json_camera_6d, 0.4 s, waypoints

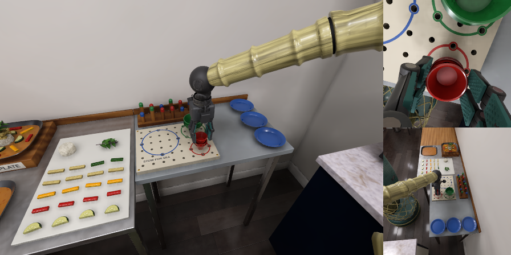R 37 29 715, 1 78 63, 97 -16 19, 52. Base. Head -4 39. Camera 546, 0 -78 -63
{"arm": {"position": [0.037, 0.029, 0.715], "rotation": [-0.244, -0.607, 0.756, 0.970, -0.157, 0.186], "gripper": 0.052}, "base": [0.000, 0.000, 0.000], "head": [-0.070, 0.681]}

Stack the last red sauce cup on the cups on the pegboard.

{"arm": {"position": [0.037, 0.037, 0.722], "rotation": [-0.244, -0.609, 0.755, 0.970, -0.159, 0.185], "gripper": 0.047}, "base": [0.000, 0.000, 0.000], "head": [-0.071, 0.681]}
